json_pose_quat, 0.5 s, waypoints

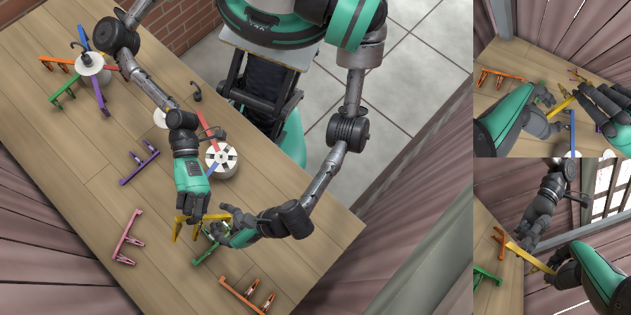R 582 45 195, 73 8 -68, 40 76 52, 10, tips 16 34 125, 21 59 126, 4 58 125, -10 40 66, -21 39 60. L 550 103 160, -30 -78 -54, -85 -3 52, 38, tips 15 -21 124, 22 -74 126, 5 -75 126, -10 -40 66, -22 -39 60. Base. Camera 686 213 1023, -32 -15 -94, -42 91 0
{"right": {"position": [0.582, 0.045, 0.195], "rotation": [0.364, 0.304, 0.863, 0.173], "gripper": 0.010, "thumb": [0.016, 0.034, 0.125], "index": [0.021, 0.059, 0.126], "middle": [0.004, 0.058, 0.125], "ring": [-0.010, 0.040, 0.066], "little": [-0.021, 0.039, 0.060]}, "left": {"position": [0.550, 0.103, 0.160], "rotation": [0.463, 0.706, -0.522, 0.127], "gripper": 0.038, "thumb": [0.015, -0.021, 0.124], "index": [0.022, -0.074, 0.126], "middle": [0.005, -0.075, 0.126], "ring": [-0.010, -0.040, 0.066], "little": [-0.022, -0.039, 0.060]}, "base": [0.000, 0.000, 0.000]}

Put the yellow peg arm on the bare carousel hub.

{"right": {"position": [0.580, 0.044, 0.195], "rotation": [0.360, 0.307, 0.864, 0.171], "gripper": 0.000, "thumb": [0.015, 0.045, 0.122], "index": [0.021, 0.056, 0.125], "middle": [0.005, 0.052, 0.123]}, "left": {"position": [0.560, 0.126, 0.175], "rotation": [0.459, 0.706, -0.525, 0.126], "gripper": 0.040, "thumb": [0.015, -0.020, 0.124], "index": [0.023, -0.075, 0.126], "middle": [0.006, -0.074, 0.126], "little": [-0.021, -0.039, 0.060]}}
